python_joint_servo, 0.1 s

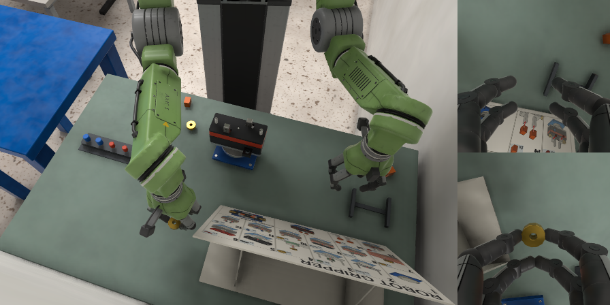R joints -8 2 52 45 139 120 -102, 553 -134 904, 2 0 -100, -37 -93 -1, 22, tips 18 -19 146, 18 19 146, -18 7 142, -18 -5 142. L joints 10 -14 46 78 126 140 26, 455 263 911, 0 0 -100, 0 100 0, 42, tips 18 29 146, 18 -29 147, -18 -29 146, -18 29 146. Torso joints 797. Base. Camera 770 -7 1603, -48 -2 -88, -4 100 -1
right.servo_j([-0.135, 0.033, 0.913, 0.777, 2.420, 2.103, -1.772])
right.gripper.move(0.022)
right.move_thumb(0.018, -0.019, 0.146)
right.move_index(0.018, 0.019, 0.146)
right.move_middle(-0.018, 0.007, 0.142)
right.move_ring(-0.018, -0.005, 0.142)
left.servo_j([0.176, -0.247, 0.802, 1.353, 2.196, 2.451, 0.447])
left.gripper.move(0.042)
left.move_thumb(0.018, 0.029, 0.146)
left.move_index(0.018, -0.029, 0.147)
left.move_middle(-0.018, -0.029, 0.146)
left.move_ring(-0.018, 0.029, 0.146)
torso.move(0.797)
base.move(0.000, 0.000, 0.000)

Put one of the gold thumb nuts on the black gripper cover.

right.servo_j([-0.208, -0.142, 1.095, 0.872, 2.302, 2.299, -1.732])
right.gripper.move(0.007)
right.move_thumb(0.018, -0.005, 0.141)
right.move_index(0.018, -0.002, 0.138)
right.move_middle(-0.018, -0.001, 0.138)
right.move_ring(-0.018, 0.001, 0.139)
left.servo_j([0.175, -0.244, 0.799, 1.352, 2.198, 2.449, 0.449])
left.move_index(0.018, -0.029, 0.146)
